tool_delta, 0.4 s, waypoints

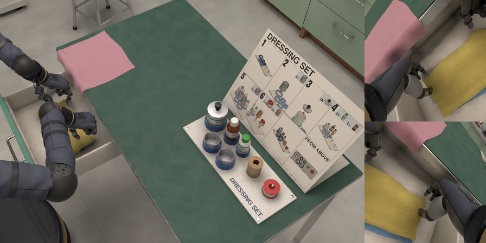R -357 1168 776, -9 99 -8, 78 12 61, 25, tips 15 19 124, 15 75 126, 6 44 74, -10 40 66, -22 39 60. L -477 1172 930, -18 98 -9, -87 -20 -46, 25, tips 15 -19 124, 15 -75 126, 6 -43 74, -10 -40 65, -21 -39 59. Base. Camera 1895, 0 82 58, 100 0 0

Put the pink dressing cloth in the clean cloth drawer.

R500501498496500500501t500500501i500500500m500500501r500500500l501499500 L500497498507501500499t500500500i500500500m500500500r500500501l501500500 B500500500
